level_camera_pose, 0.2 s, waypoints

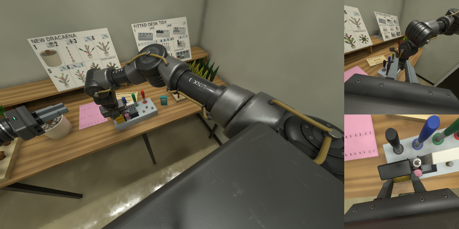R -308 560 426, -13 97 22, 87 0 49, 45. L -395 332 287, 60 21 77, 79 0 -61, 19. Base. Head -32 52. Camera 659, 0 79 62, 100 0 0
R423640357487597522587500549045 L401583322560521577579500439019 B500500500 E500500

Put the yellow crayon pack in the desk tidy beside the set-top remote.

R423640357487597522587500549060
